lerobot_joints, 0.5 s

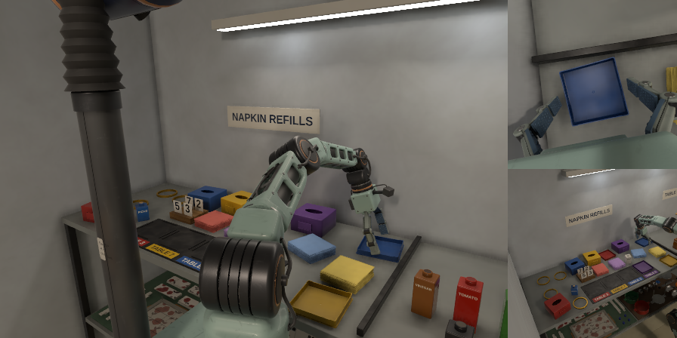R joints -22 72 -38 43 17 70 85, 721 5 22, 5 -34 -94, -99 -13 0, 138. Torso joints 337. Base. Camera -328 -294 562, 77 58 -27, 59 -80 -3
{"j1.pos": -21.6, "j2.pos": 71.9, "j3.pos": -38.5, "j4.pos": 43.3, "j5.pos": 16.9, "j6.pos": 70.1, "j7.pos": 84.6, "grip.pos": 100, "t1.pos": 337.2, "forward.pos": 0.0, "left.pos": 0.0, "turn_left.pos": 0.0}

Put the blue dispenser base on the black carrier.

{"j1.pos": -21.7, "j2.pos": 71.9, "j3.pos": -38.4, "j4.pos": 43.7, "j5.pos": 16.9, "j6.pos": 69.5, "j7.pos": 84.2, "grip.pos": 83, "t1.pos": 337.2, "forward.pos": 0.0, "left.pos": 0.0, "turn_left.pos": 0.0}
